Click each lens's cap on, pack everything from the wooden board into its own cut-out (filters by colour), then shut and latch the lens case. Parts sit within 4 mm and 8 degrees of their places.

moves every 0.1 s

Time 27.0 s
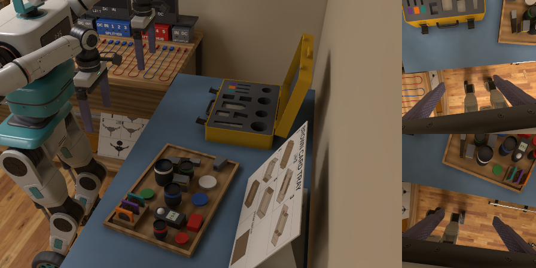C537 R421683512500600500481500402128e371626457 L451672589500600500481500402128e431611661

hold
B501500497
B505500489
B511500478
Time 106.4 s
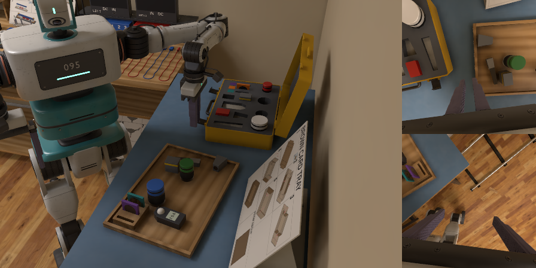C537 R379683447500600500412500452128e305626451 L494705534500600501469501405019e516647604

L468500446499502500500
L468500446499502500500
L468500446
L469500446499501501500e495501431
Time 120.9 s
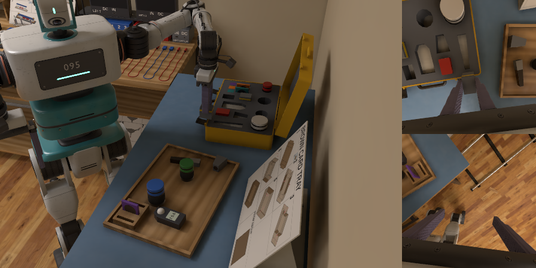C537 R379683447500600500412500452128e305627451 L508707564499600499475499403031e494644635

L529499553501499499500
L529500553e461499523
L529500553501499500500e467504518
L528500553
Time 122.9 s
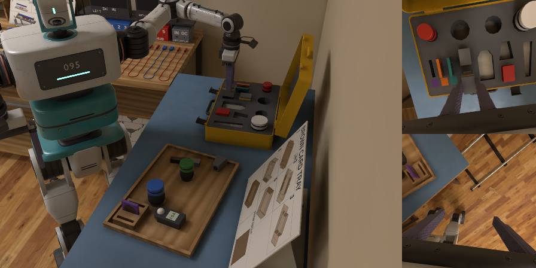C537 R379683447500600500412500452128e305627451 L529709603500600500477500403031e470643649

L499515501e497507502
L500516500
L500515500
L500512500
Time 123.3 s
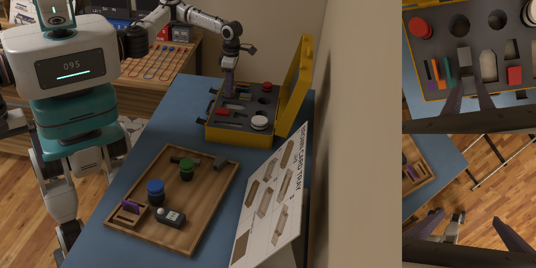C537 R379683447500600500412500452128e305626451 L529717603500600500477500403031e469645649

L500507500
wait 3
L500500500
L500499500500500500510
L500499500500500500509
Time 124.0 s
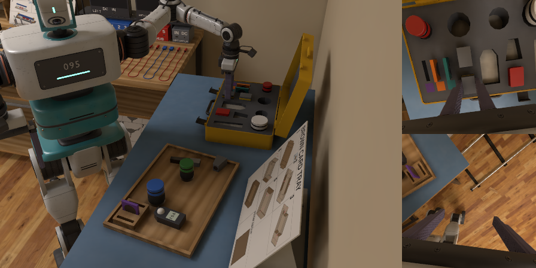C537 R379683447500600500412500452128e305626451 L529718603500600500477500403031e469645649

hold
hold
L500499500
hold
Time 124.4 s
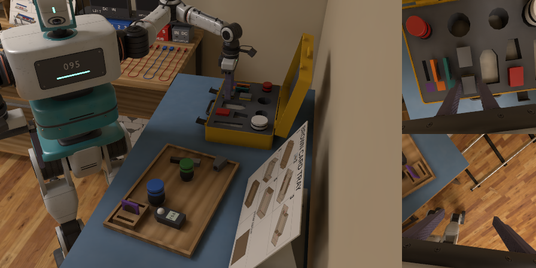C537 R379683447500600500412500452128e305626451 L529718603500600500477500403040e469645649

L500497500
L500483500
L498470496500500500503
L489474477e506497498
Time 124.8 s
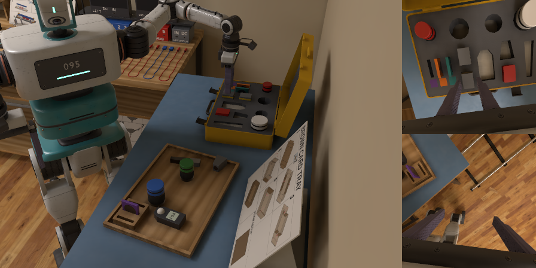C537 R379683447500600500412500452128e305626451 L528709602500600500478500403040e469643649

L480484457500500500505e517500493
L475493446e524499490
L473498443500499501507e531501487
L473501442
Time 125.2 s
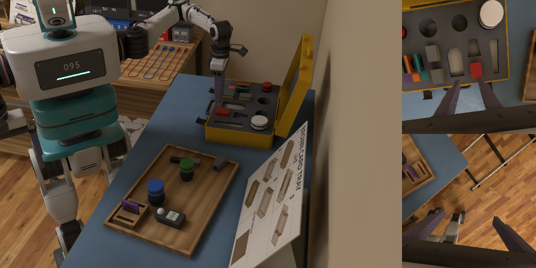C537 R379683447500600500412500452128e305627451 L517706578500600501478501402047e479643645

L474501442
L473501442
L473500442499499500505
L473500443
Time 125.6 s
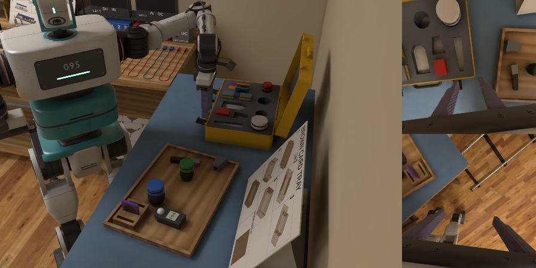C537 R379683447500600500412500452128e305626451 L505706552501600501479501402052e500643629

L473500442
L473500442
L473500442499499501504
L473500443e524509427
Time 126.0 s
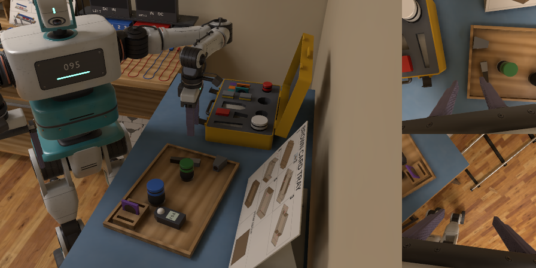C537 R379683447500600500412500452128e305626451 L492706527500600501480501402056e518649600

L473500443
L474500443
L474500442499499500504
L474500442
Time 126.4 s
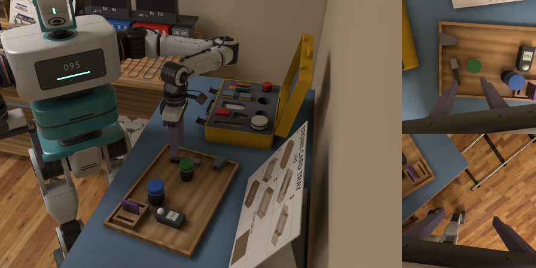C537 R379683447500600500412500452128e305626451 L481706501500600501481501402060e521651566

L474500442499499500503
L474500443e481496441
L475500445
L480503456
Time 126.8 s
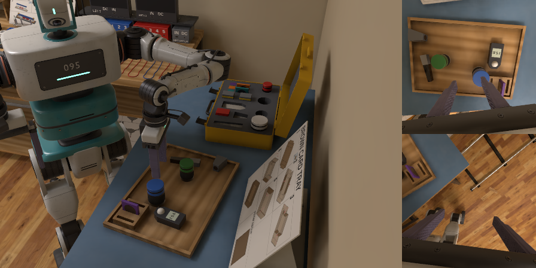C537 R379683447500600500412500452128e305627451 L469706477500600502482501402063e513651539

L487506469498500500500
L495505484
hold
hold
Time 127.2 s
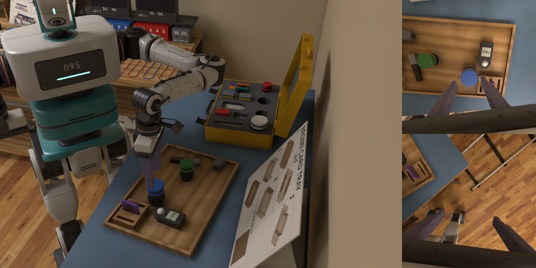C537 R379683447500600500412500452128e305627451 L466708471500600500482500402063e509652532

L500500500
L500501499
L501509499
L502518499
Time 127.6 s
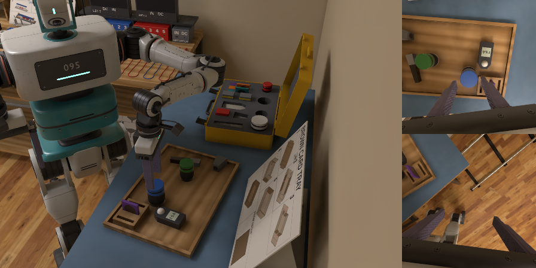C537 R379683447500600500412500452128e305627451 L466711471500600500482500402063e509652532

L502523499
L501524500
L501518500
L500511500
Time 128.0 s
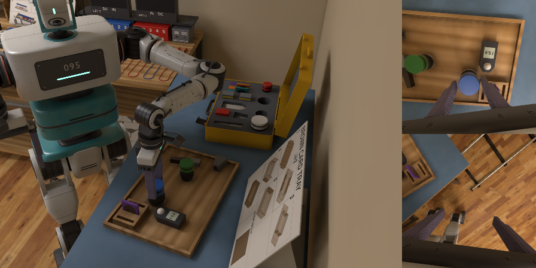C537 R379683447500600500412500452128e305627451 L467719471500600500482500402063e509657533

L500505500
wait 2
L500500500500500500460
L500500500500500500460
L500500500500500500460
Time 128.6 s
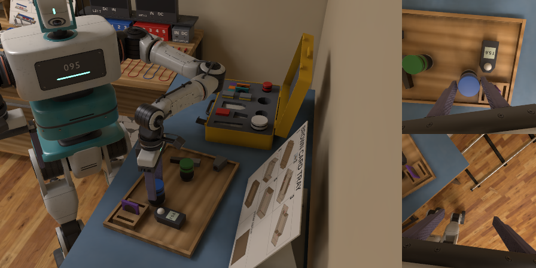C537 R379683447500600500412500452128e305627451 L467720471500600500482500402063e509658533

hold
L500500500500500500460
L500500500500500500490
L500500500500500500490
L500500500500500500490
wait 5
L500483500
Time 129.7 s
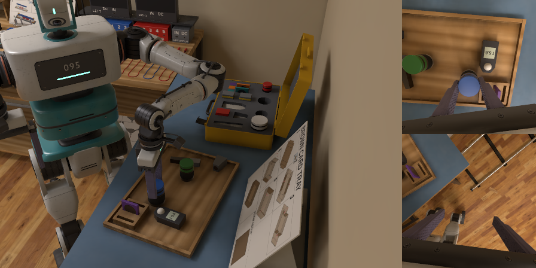C537 R379683447500600500412500452128e305627451 L467720471500600500482500402051e509658533

L502465503
L510454513
L520454526e516477525
L531469539
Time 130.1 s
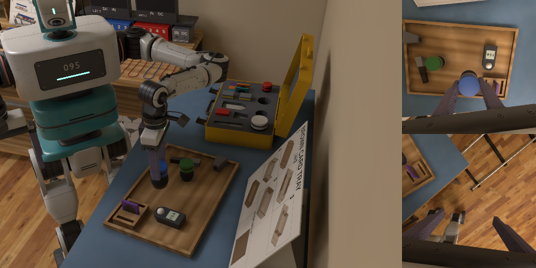C537 R379683447500600500412500452128e305627451 L471703476500600499482499402051e513650538

L538488548
L540498551
L540499552
L540499552
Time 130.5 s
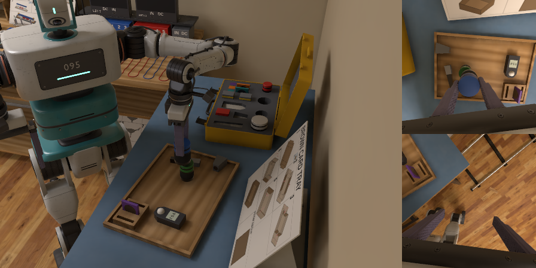C537 R379683447500600500412500452128e305626451 L489700498500600499482499402051e521649565

L540500552
L540500552
L540499552
L540499551
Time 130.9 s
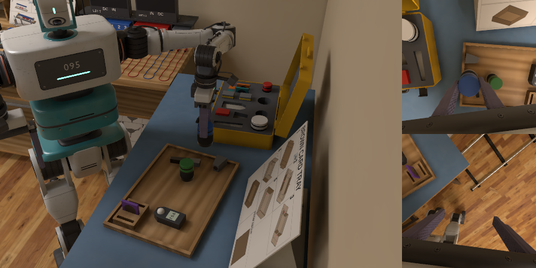C537 R379683447500600500412500452128e305626451 L507700521500600499482499402051e520648594

L540500551
L540499551
L540499551e478495542
L540499551e477497536
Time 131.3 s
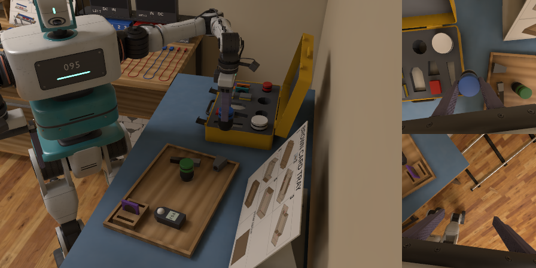C537 R379683447500600500412500452128e305627451 L525700544499600499482499402051e510646617

L540499551e478497530
L540499551e481499524
L540499551
L540499551
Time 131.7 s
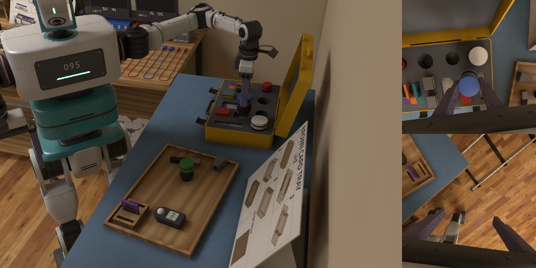C537 R379683447500600500412500452128e305626451 L543700567499600499482499402051e501645629

L540499551
L540499550
L538501547
L529507536
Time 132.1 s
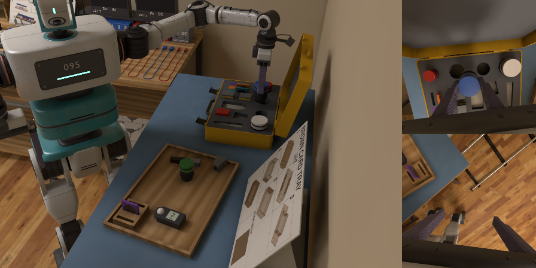C537 R379683447500600500412500452128e305627451 L558700587499600499482499402051e498643631

L519513523
L509510510e500504500
hold
hold
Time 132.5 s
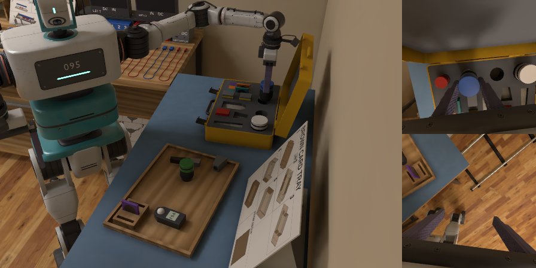C537 R379683447500600500412500452128e305626451 L565704596500600500482500402051e499644631

hold
L499504500
L498510500
L498513500
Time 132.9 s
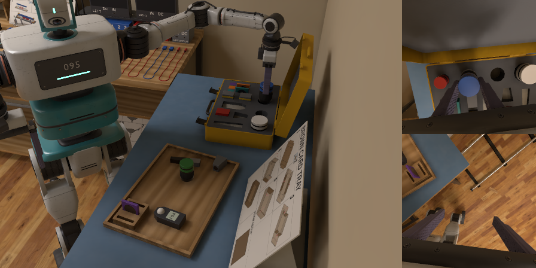C537 R379683447500600500412500452128e305626451 L565707596500600500482500402051e498644631

L499513500
L500517500
L500520500
L500517500
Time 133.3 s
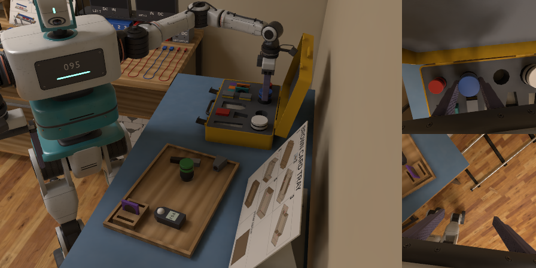C537 R379683447500600500412500452128e305626451 L564715596500600500482500402051e498644631

L500511500
L500505500
hold
hold
L500499500
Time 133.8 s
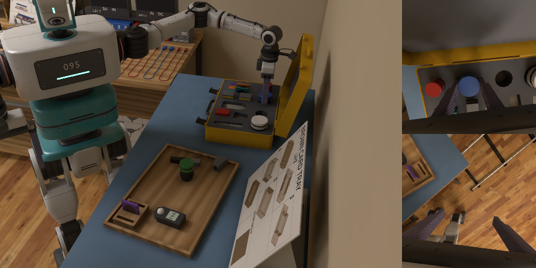C537 R379683447500600500412500452128e305626451 L564717596500600500482500402051e498644631

L500499500500500500510
L500498500500500500509
hold
hold
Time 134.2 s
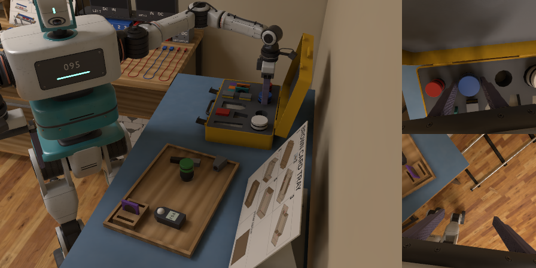C537 R379683447500600500412500452128e305626451 L564717596500600500482500402061e498644631

L500497500
L500485500
L499471498
L494461492
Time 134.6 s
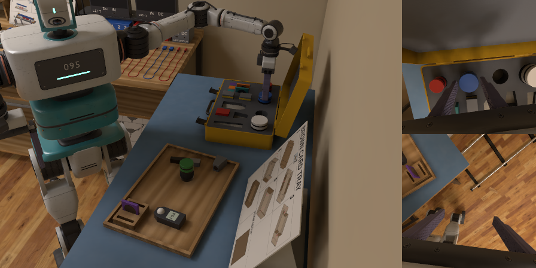C537 R379683447500600500412500452128e305626451 L564712596500600500482500402060e498644631

L487460484
L477476470e500502500
L468493458e501503499
L464499452e504504497
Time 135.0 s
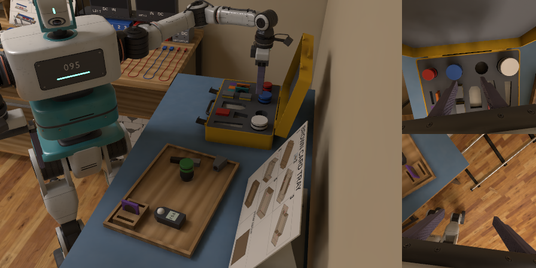C537 R379683447500600500412500452128e305627451 L555699583501600500482500402060e498644631

L463500452
L463501451
L463502452500500501500
L463501451
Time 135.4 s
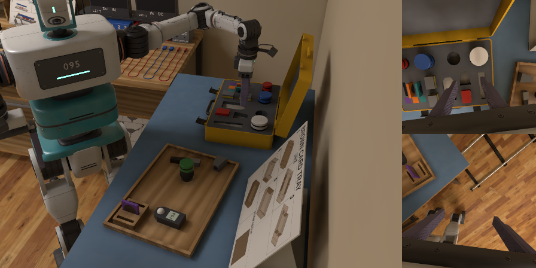C537 R379683447500600500412500452128e305626451 L541699564501600500482501402060e503644627

L463501451
L463501452
L463500453499500501497
L463500453
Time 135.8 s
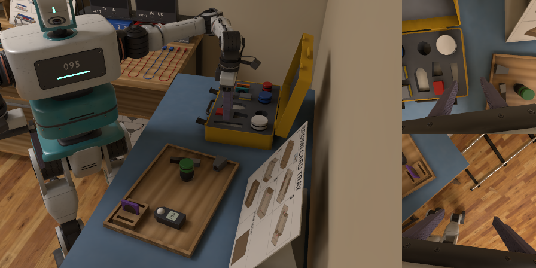C537 R379683447500600500412500452128e305626451 L522699540501600501482501402060e512646613

L464500452
L464500452500500501497
L464500453500500500497
L464500453499500500500
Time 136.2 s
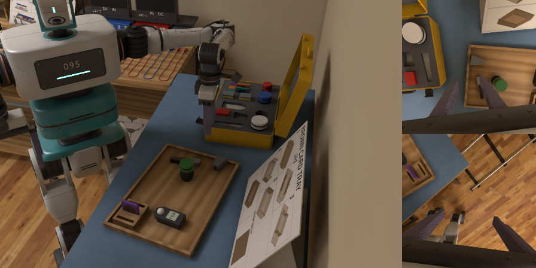C537 R379683447500600500412500452128e305626451 L506699519501600501482501402057e521648590

L464501453e506501444
L466506455e501501445
L470512460e498504454
L482521476
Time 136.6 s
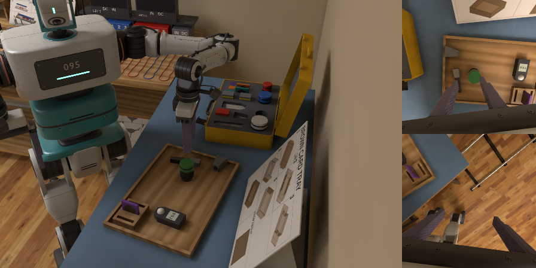C537 R379683447500600500412500452128e305626451 L492701502501600501482501402057e521650566

L495526492
L500518500
hold
L500500500
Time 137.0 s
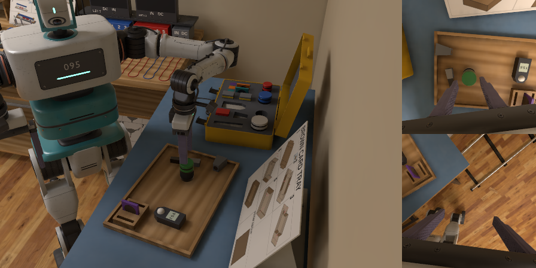C537 R379683447500600500412500452128e305626451 L489709498500600500482500402057e521653565

hold
L501502501
L501510500
L501519500
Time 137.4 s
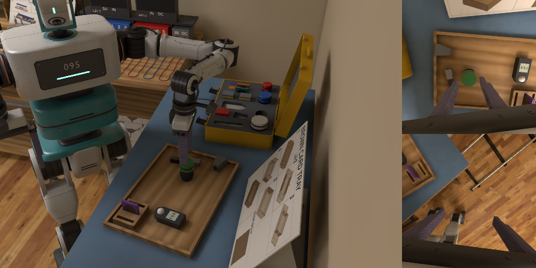C537 R379683447500600500412500452128e305626451 L489711498500600500482500402057e521653565

L500524500
L500524500
L500518500
L500511500
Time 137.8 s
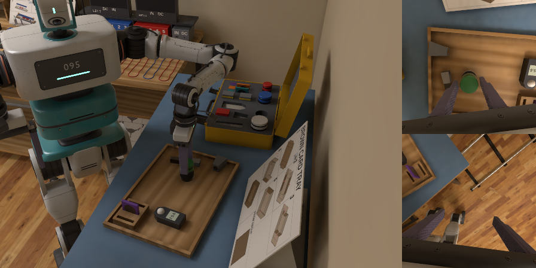C537 R379683447500600500412500452128e305626451 L489721498500600500482500402057e521657566

L500505500
hold
hold
L500500500500500500460
L500500500500500500460
